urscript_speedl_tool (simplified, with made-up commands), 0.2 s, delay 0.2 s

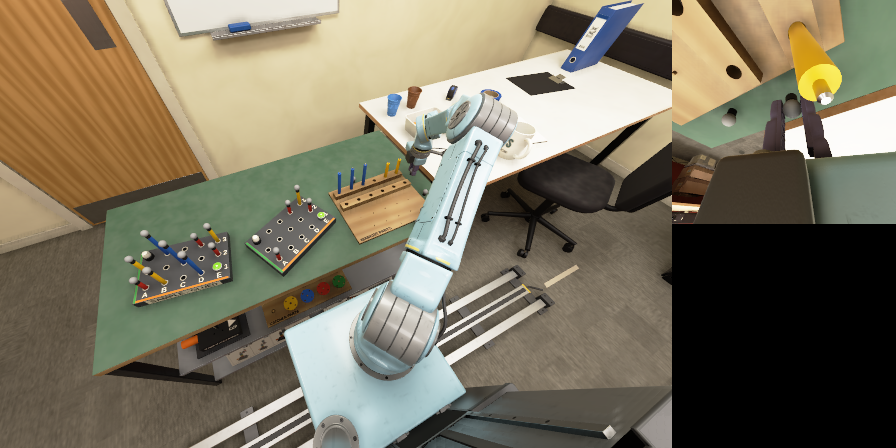R 299 653 714, 0 100 1, -17 -1 99, 17. Camera 698, 0 81 58, 100 0 0

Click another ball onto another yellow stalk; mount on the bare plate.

speedl(in_tool([0.058, -0.005, -0.119, 0.00, -0.01, 0.66]), a=5)
rq_move(255)
